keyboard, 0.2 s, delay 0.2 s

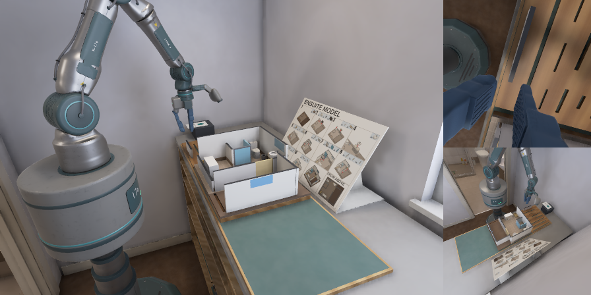R -172 401 1134, 1 100 -1, 95 -1 31, 24. Base. Camera 562, -3 41 91, 100 7 0

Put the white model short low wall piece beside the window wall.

> a2 f24 w7
